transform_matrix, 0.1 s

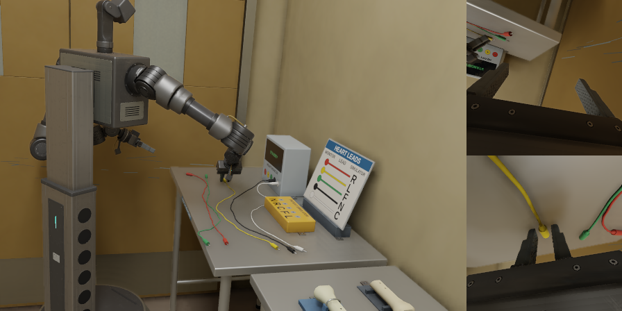R 521 -299 18, 38 48 -79, -78 63 0, 24. L 370 69 109, 76 -44 -48, 45 89 -9, 110. Base. Camera -1125 -1531 688, 78 57 -26, 60 -79 9
right matrix: -0.500 -0.776 0.384 0.521 -0.612 0.630 0.478 -0.299 -0.613 0.004 -0.790 0.018; gripper: 0.024
left matrix: -0.462 0.454 0.762 0.370 0.151 0.887 -0.437 0.069 -0.874 -0.086 -0.478 0.109; gripper: 0.110
base: 0.000 0.000 0.000

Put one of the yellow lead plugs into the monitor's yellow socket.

right matrix: -0.498 -0.776 0.386 0.522 -0.617 0.630 0.471 -0.298 -0.610 -0.004 -0.793 0.014
left matrix: -0.461 0.455 0.762 0.370 0.151 0.886 -0.437 0.069 -0.874 -0.086 -0.477 0.109
